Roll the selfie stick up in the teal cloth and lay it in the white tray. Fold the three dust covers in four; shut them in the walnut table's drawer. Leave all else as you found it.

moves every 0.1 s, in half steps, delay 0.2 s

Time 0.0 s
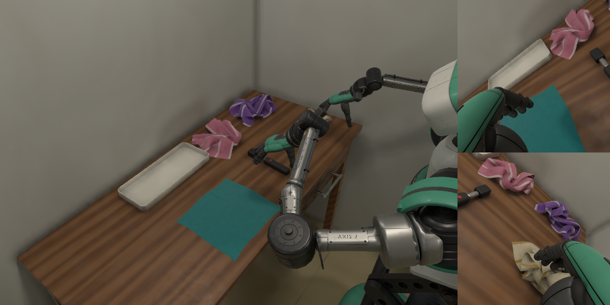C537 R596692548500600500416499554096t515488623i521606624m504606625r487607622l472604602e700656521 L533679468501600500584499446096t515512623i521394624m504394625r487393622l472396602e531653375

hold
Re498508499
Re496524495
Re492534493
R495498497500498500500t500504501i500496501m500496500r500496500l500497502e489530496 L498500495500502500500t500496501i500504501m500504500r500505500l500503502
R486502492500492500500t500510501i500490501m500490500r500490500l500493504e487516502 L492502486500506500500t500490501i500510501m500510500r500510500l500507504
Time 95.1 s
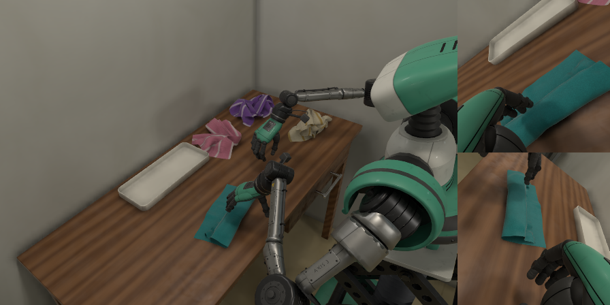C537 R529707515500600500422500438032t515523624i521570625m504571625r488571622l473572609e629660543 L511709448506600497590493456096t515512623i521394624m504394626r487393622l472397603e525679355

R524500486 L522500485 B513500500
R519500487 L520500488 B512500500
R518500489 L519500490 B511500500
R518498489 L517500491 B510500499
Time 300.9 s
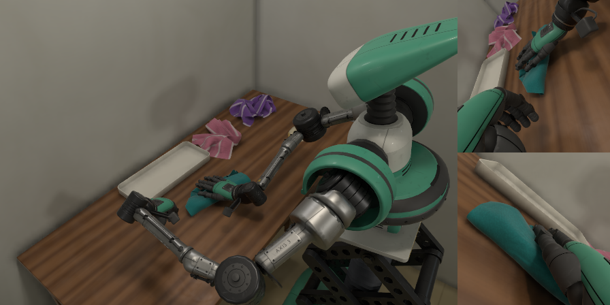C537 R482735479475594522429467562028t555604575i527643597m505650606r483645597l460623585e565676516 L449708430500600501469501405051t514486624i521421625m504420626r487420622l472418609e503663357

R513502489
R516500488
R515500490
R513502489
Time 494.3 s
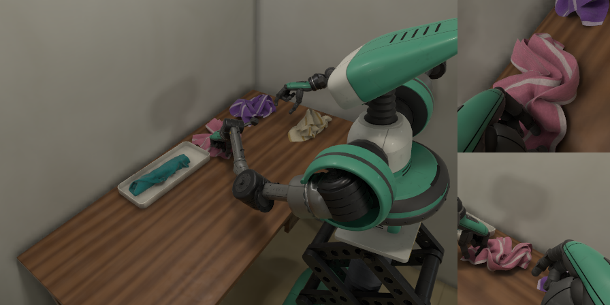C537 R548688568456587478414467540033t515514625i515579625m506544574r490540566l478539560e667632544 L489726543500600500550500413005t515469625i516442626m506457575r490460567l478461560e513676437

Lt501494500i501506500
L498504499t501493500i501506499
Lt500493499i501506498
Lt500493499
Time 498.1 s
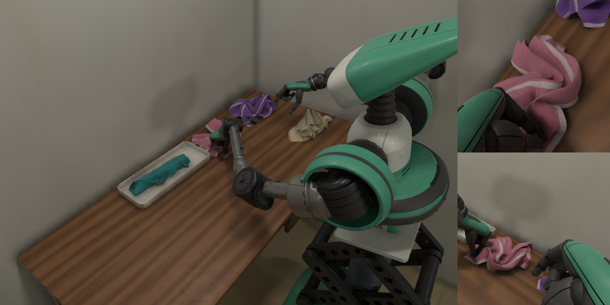C537 R548688568456587478414467540033t515514625i515579625m506544574r490540566l478539560e667632544 L488724544500600501550501413000t512456625i517449626m506455563r490457556l478458551e511672438

L509458500503504502500
L512450500509506505500t504500499i500501500m500501503r500501502l501501502
L513444498512508507500m500501506r500502505l501502505
L515440497517508507500i500501500m500501508r500502507l501502506
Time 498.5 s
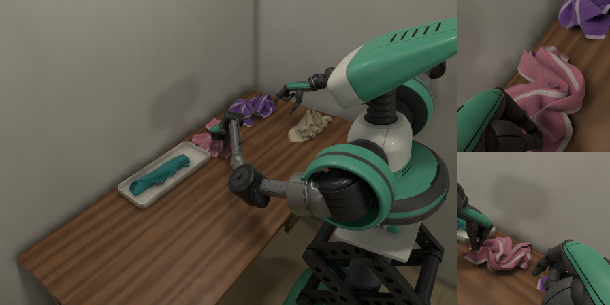C537 R548688568456587478414467540033t515514625i515579625m506544574r490540566l478539560e667632544 L489717544499600502548502412000t512456625i517449626m506455563r490457556l478458551e510671437

L518438496517510507500t503489496i502510496m500500503r500500502l500500502
L518440496516510509500t502493498i501506498m500500497r500499498l500499498
L516446500514508508500m500500497r500499498l500499498
L513456501511508504500t502494498m500500499e487494486
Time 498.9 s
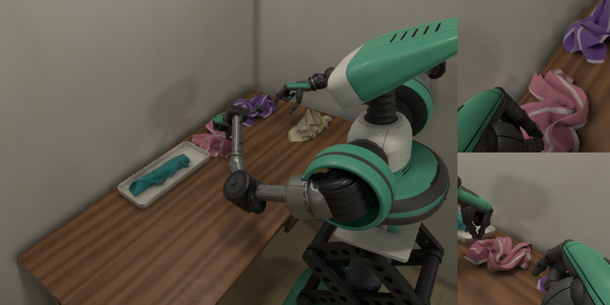C537 R548688568456587478414467540033t515514625i515579625m506544574r490540566l478539560e667632544 L493702544493599515541516410000t513459625i518449625m506456569r490459561l478460556e505672430

L508468498508506502500m500500501l501500501
L504482497505504503500
L503492499i501505498
Lt502495498r500501501
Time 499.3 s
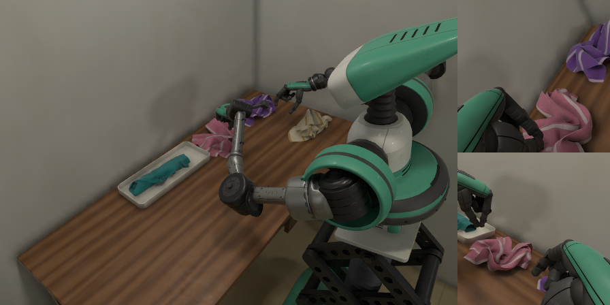C537 R548688568456587478414467540033t515514625i515579625m506544574r490540566l478539560e667632544 L495694544491597522536524410000t513459625i517448626m506456567r490458560l478459554e503671428

Li501504499
Li500504499
hold
Lt501497499i500501499m500500501
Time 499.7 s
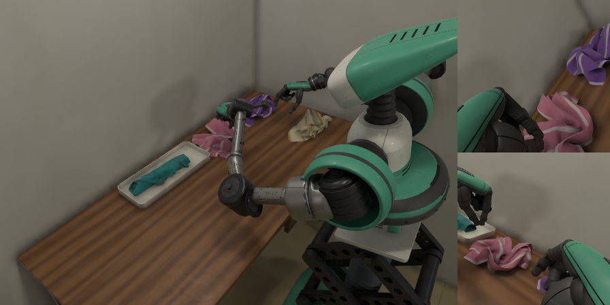C537 R548688568456587478414467540033t515514625i515579625m506544574r490540566l478539560e667632544 L495693544490597524535525410000t513459624i518448626m506456568r490459561l479460555e503671428

Lt501509502i500490502m500502512
Lt500525503i501468503m499491537r500500501l500500501
Lt499542500i502452500m499463552r500500502l500500502
Lt501544496i505456497m500439542r500499503
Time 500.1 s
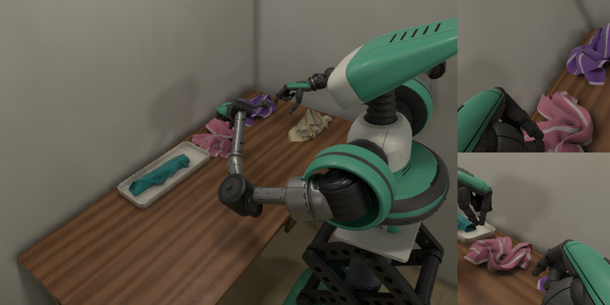C537 R548688568456587478414467540033t515514625i515579625m506544574r490540566l478539560e667632544 L495693544490597523535525410000t514463625i518446626m506458575r490459561l479460555e503671428

Lt502531496i505473496m501447520r500500503l500500502
Li504487497m501474504l500500502
Li502491497m501490499
Lr500501501
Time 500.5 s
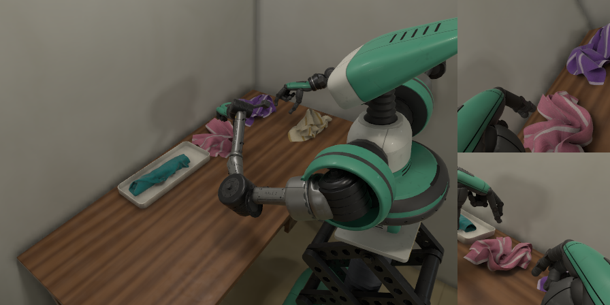C537 R548688568456587478414467540033t515514625i515579625m506544574r490540566l478539560e667632544 L495693544490597523535525410095t515510623i522400626m506399626r490459564l478460557e503671428

Ll500501501
Lt500499500i500497499r500501501
Lt500492502i500501500m500503500r500500501l501501501
L496506500498498499500t500487501i500506500m500509500
L490516501495494497500t500484501i500510500m500513500
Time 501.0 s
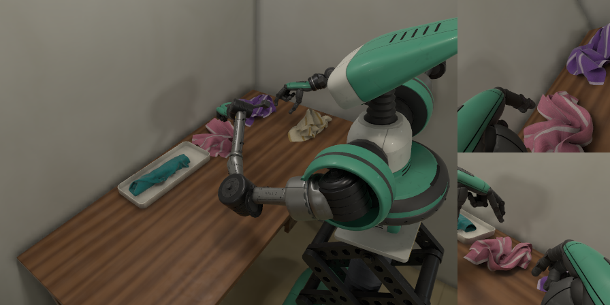C537 R548688568456587478414467540033t515514625i515579625m506544574r490540566l478539560e667632544 L495693544490597523535525410096t515512623i523397625m506394625r490460566l478461559e503671428

L486526504491492495500t500487500i500508499m500513500
L484534505488492493500t499488500i501509499m500513500
L482540504486490492500t499488500i501511500m500512500
L479542504486488492500t500489500i500512500m500512500
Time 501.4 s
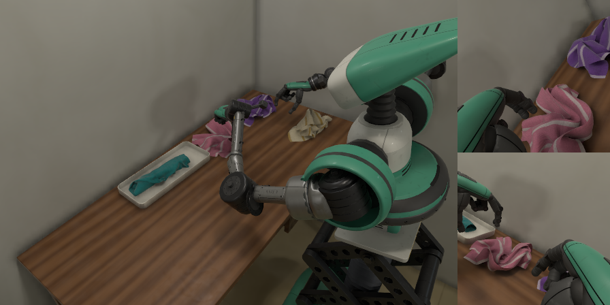C537 R548688568456587478414467540033t515514625i515579625m506544574r490540566l478539560e667632544 L493698544492598518540520411072t515495624i523408625m506409625r490460566l479461560e504671430

L477544503485488494500t500497500i500512500m500510500
L479544504485490494500t500498500i500505500m500505500
L482542504488492493500t500498500i500504500m500503500
L483538502491492495500t500496500i500501500r500500499e509484521
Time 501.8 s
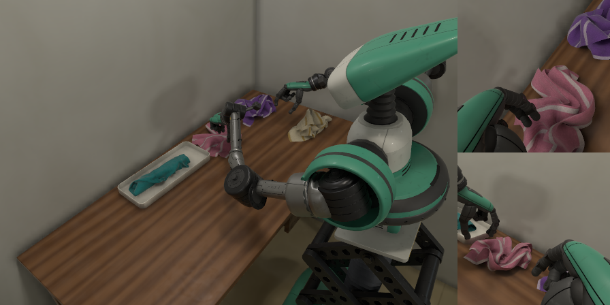C537 R548688568456587478414467540033t515514625i515579625m506544574r490540566l478539560e667632544 L488707545497600506548507413047t515485624i524423625m506423625r490460566l479461560e507670435

L487536502495494497500t501500500r500500499e501480514
L490532501t500498500i500502500m500501500e498486508
L493526501498498499500t500499500i500501500r500500501e499494506
L495520502t500499500e500494504
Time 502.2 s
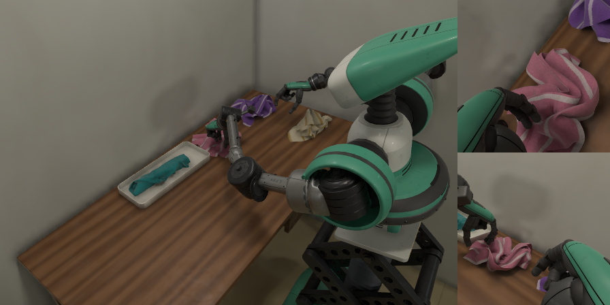C537 R548688568456587478414467540033t515514625i515579625m506544574r490540566l478539560e667632544 L485716545500600500552500415043t515482624i524424625m506425625r490460566l479461560e509667440

L497514501e499494502
Lm500499500e498494499
hold
hold
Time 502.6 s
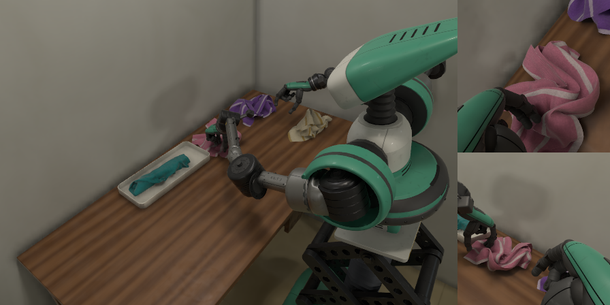C537 R548688568456587478414467540033t515514625i515579625m506544574r490540566l478539560e667632544 L484720546500600499553499415041t515481624i524425625m506425625r490460566l479461560e509665441

hold
L500500500
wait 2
L501504498502496501500
L499508497502488501500e497496498
L497514496501482503500e496490500
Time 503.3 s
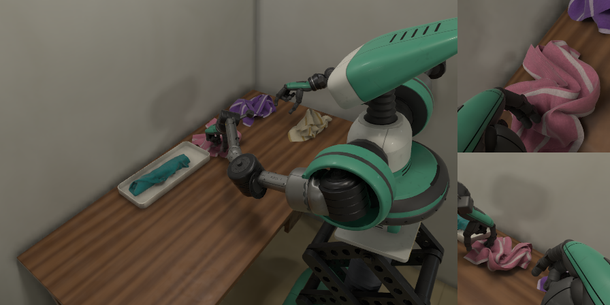C537 R548688568456587478414467540033t515514625i515579625m506544574r490540566l478539560e667632544 L484720546500600499553499415042t515481624i524425625m506424625r490460567l479461560e509665441

L497516496503478504500e498490503
L497516496503478502500e501494503
L497512498503482502500e503496504
L499512497502488501500m500500501
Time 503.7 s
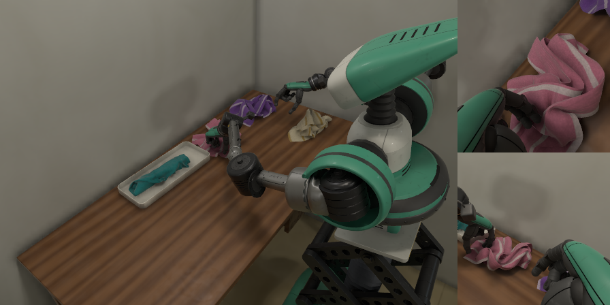C537 R548688568456587478414467540033t515514625i515579625m506544574r490540566l478539560e667632544 L484723545498600501563502422042t515481624i524425625m506425625r490460567l479461560e509664441

L500506500500494500500
hold
Li500499500
hold
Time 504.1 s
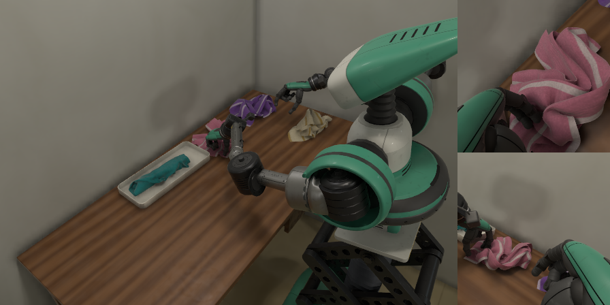C537 R548688568456587478414467540033t515514625i515579625m506544574r490540566l478539560e667632544 L483725545497600502570503429042t515481624i524425625m506425625r490460567l479461560e509664442

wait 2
L500504500
hold
L501506498
hold
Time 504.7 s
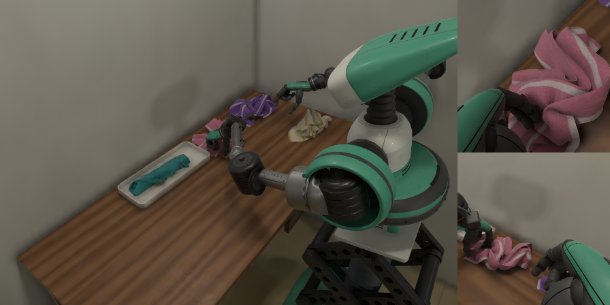C537 R548688568456587478414467540033t515514625i515579625m506544574r490540566l478539560e667632544 L483725545498600502570503429042t515481624i524425625m506425625r490460567l479461560e509664442

L498506499t500501500
hold
hold
hold
Lt500501501
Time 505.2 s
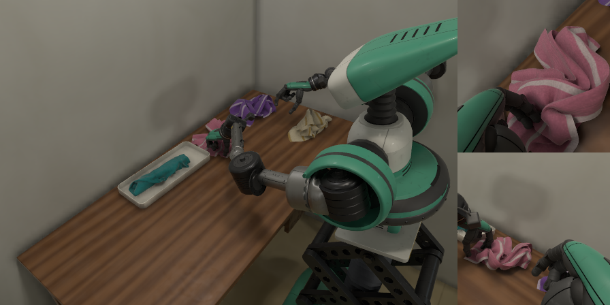C537 R548688568456587478414467540033t515514625i515579625m506544574r490540566l478539560e667632544 L483725545498600502570503429042t515481624i524424625m506425625r490460567l479461560e510664442

hold
Lt500502501i500501501
Lt500502500i500501500
hold
L501508498
Lt500502500
Li500499500
Lt500496500i500505500m500505500
L498506499
Li500505500m500505500
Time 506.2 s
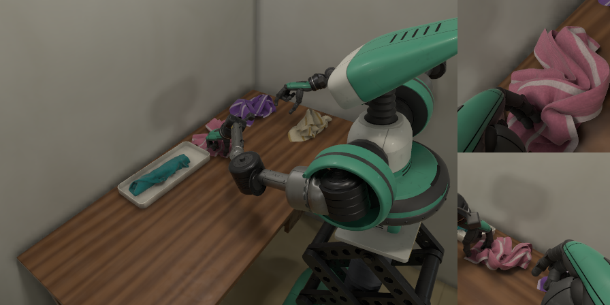C537 R548688568456587478414467540033t515514625i515579625m506544574r490540566l478539560e667632544 L484725545498600502570503429041t515481624i524425625m506425626r490460567l479461560e510664442

Lt500496500i500505500m500505500
Lt500496500i500505500m500505500
Lt500495500i500505500m500506500
Lt500495500i500505500m500506500
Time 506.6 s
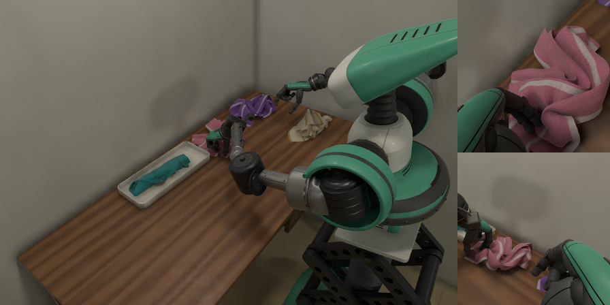C537 R548688568456587478414467540033t515514625i515579625m506544574r490540566l478539560e667632544 L484725545498600502570503429032t515479624i524432625m506432626r490460567l479461560e510664442

Lt501494500i500505500m500506500
Lt501494500i500505500m500506500
Lt501494500i500506500m500506500
Lt500493500i500506500m500506500
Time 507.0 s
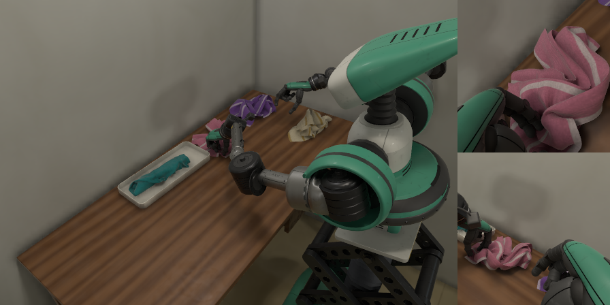C537 R548688568456587478414467540033t515514625i515579625m506544574r490540566l478539560e667632544 L484725545498600502570503429021t515475625i524439626m506440626r490460567l479461560e510664442

Lt500493500i500506500m500506500
Lt500493500i500506500m500506500
Lt501492499i500507499m500506499
Lt501491499i500507499m500506499
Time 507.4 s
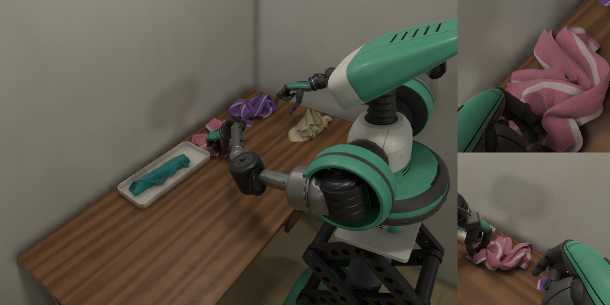C537 R548688568456587478414467540033t515514625i515579625m506544574r490540566l478539560e667632544 L484725545498600502570503429010t514471625i524444626m506447626r490460567l479461560e510664442

Lt501491499i499507498
Lt501491498i498504499m500503499r500500499
Lt502479493i496509496m499508495r500500497l500500498
Lt503470488i495514494m498513492
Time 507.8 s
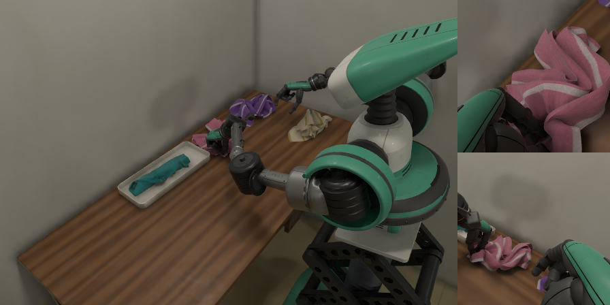C537 R548688568456587478414467540033t515514625i515579625m506544574r490540566l478539560e667632544 L483725545498600502570503429003t515468626i525449626m507451626r490460566l479461560e510664442

Lt504468486i495516493m497515491r500500497l501500497
Lr500500497
Lr500500497l501499497
L500506500t503468486i493513494r500500497
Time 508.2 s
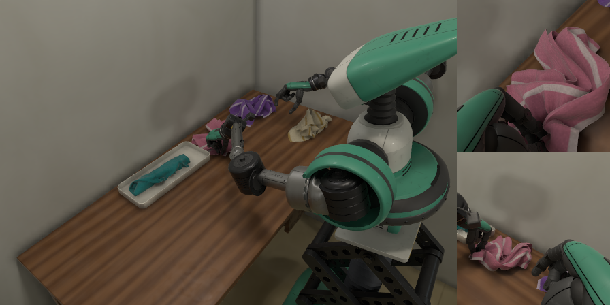C537 R548688568456587478414467540033t515514625i515579625m506544574r490540566l478539560e667632544 L483725545497600502570504429000t515465625i527452625m507451626r490460563l479461557e509664442

Lr500500497l500500498
Li495515493r500500497l500500498
Ll500500498
L497508498r500499498l500499498
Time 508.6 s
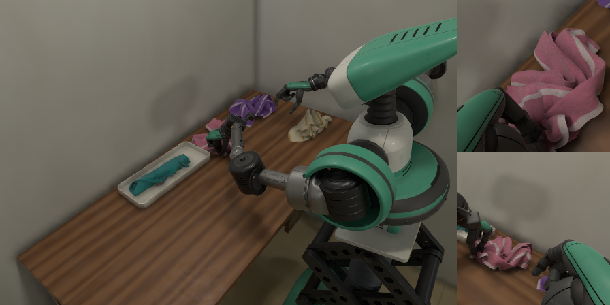C537 R549688568456587478414467540033t515514625i515579625m506544574r490540566l478539560e667632544 L484725545497600503570504429000t513465625i518450625m506454624r490460560l479460554e510664442

Li499516493
Ll500499499
Lr499499499l500499499
hold
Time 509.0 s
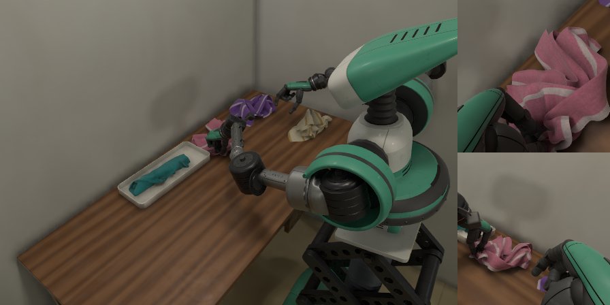C537 R548688568456587478414467540033t515514625i515579625m506544574r490540566l478539560e667632544 L483725545497600502570503429000t515465625i524451625m507453625r490459557l479459552e510664442

Lt504467486r500499499
L499506502r500498499
hold
hold
hold
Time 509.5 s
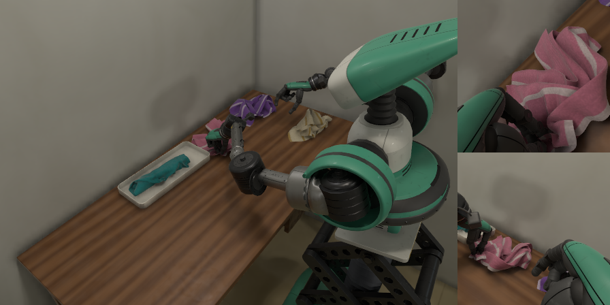C537 R548688568456587478414467540033t515514625i515579625m506544574r490540566l478539560e667632544 L483725545497600502570503429000t515465625i525451625m507453625r490458556l478458551e510664442

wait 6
L500500500
L502494501502502501500
L503484502503504502500
L504476500503506504500
L505470498503506504500
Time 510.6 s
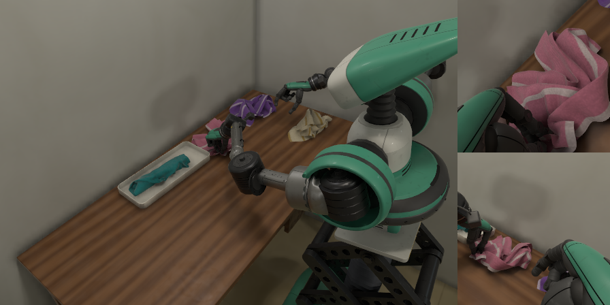C537 R548688568456587478414467540033t515514625i515579625m506544574r490540566l478539560e667632544 L483724545497600503569504428000t515465625i525452625m507453625r490457556l478458551e509663441

L505470498503506502500
L504474500503504502500
L502480501503504502500
L502488501
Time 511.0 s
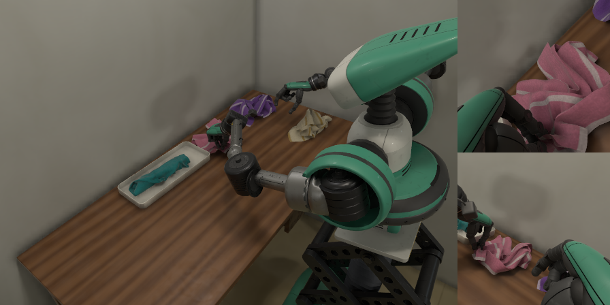C537 R548688568456587478414467540033t515514625i515579625m506544574r490540566l478539560e667632544 L484718545495600506566508426000t515465625i525452625m507453625r490457556l478458551e506662439

L500494500
hold
hold
hold
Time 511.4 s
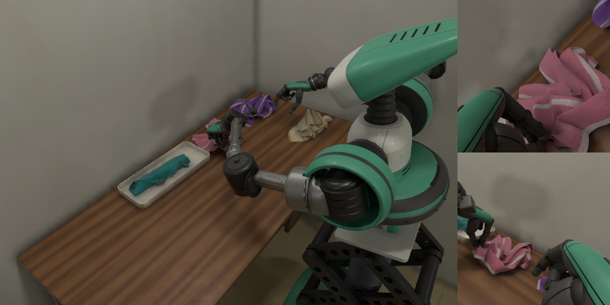C537 R548688568456587478414467540033t515514625i515579625m506544574r490540566l478539560e667632544 L484716545495600507565509425000t515465625i525452625m507453625r490457556l478458551e506662438

hold
L507484499503504504500
L513464498506508506500
L518444496512512507500
L522432494514516508500e471482465
L524424495515518511500e471476465
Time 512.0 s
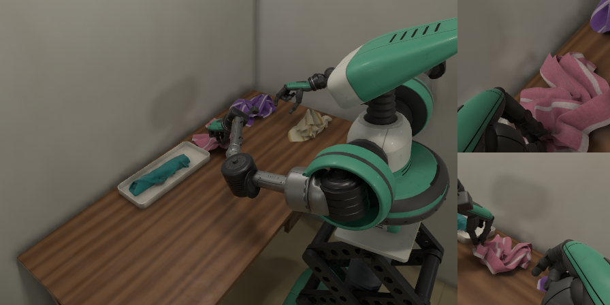C537 R548688568456587478414467540033t515514625i515579625m506544574r490540566l478539560e667632544 L486713546493599509563512423000t515465625i525452625m507453625r490457556l478458551e504661437

L525420496516520512500e475478467
L527420492516518512500e477482467
L526420487517516510500e478482465
L525422480516516509500
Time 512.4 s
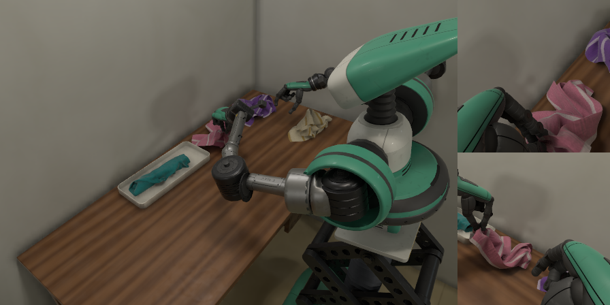C537 R548688568456587478414467540033t515514625i515579625m506544574r490540566l478539560e667632544 L491697545487597522551525418000t514465625i525452625m507453625r490457556l478458551e498657429

L524422474517514507500
L522426469517512507500
L520426465517510507500
L519426462517510507500
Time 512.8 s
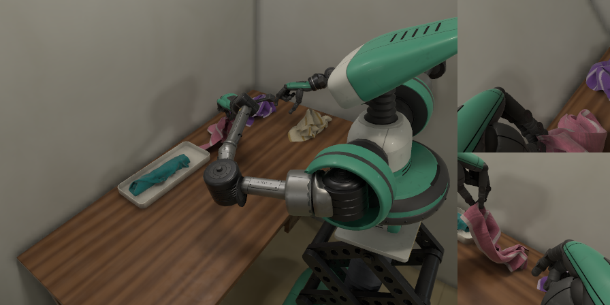C537 R548688568456587478414467540033t515514625i515579625m506544574r490540566l478539560e667632545 L496679542484592536539539417000t514465625i525452625m507453625r490457556l478458551e493654421

L521426463517510507500e485482457
L521426463515510506500e487478458
L519426462515510506500e489482459
L515428460516510504500e491484456
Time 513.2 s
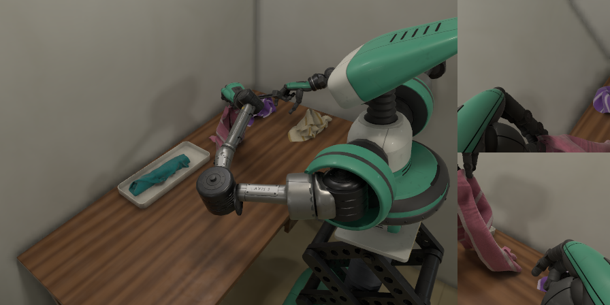C537 R548688568456587478414467540033t515514625i515579625m506544574r490540566l478539560e667632545 L500662534482585549530552420000t514465625i525453625m507453625r490457556l478458551e490651411

L509428459516508504500e493484455
L504426456515506506500e494482453
L499432456513506505500e496482454
L499442461511504504500
